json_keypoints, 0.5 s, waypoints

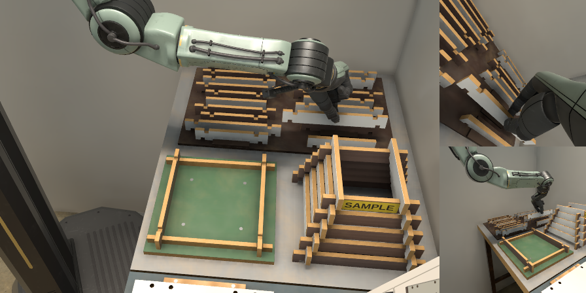R 658 -217 100, 35 -22 -91, 54 84 0, 0, tips 19 45 148, 22 68 150, 8 53 84, -14 49 74. Base. Camera 160 -864 818, 22 65 -73, 94 -34 -2
{"arm": {"points": [616.8, -190.1, 209.6, 652.8, -225.1, 100.1, 663.6, -208.3, 100.1], "thumb": [19.1, 44.9, 148.5], "index": [21.9, 67.7, 150.3], "middle": [7.8, 52.6, 83.9], "ring": [-13.5, 48.6, 74.2]}, "base": [0.0, 0.0, 0.000]}

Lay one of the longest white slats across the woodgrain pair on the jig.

{"arm": {"points": [497.2, -163.1, 220.3, 534.0, -195.3, 110.2, 544.7, -178.4, 110.7], "thumb": [21.1, 54.9, 145.5], "index": [23.5, 57.3, 146.7], "middle": [7.8, 52.7, 77.4], "ring": [-13.6, 49.9, 69.3]}}
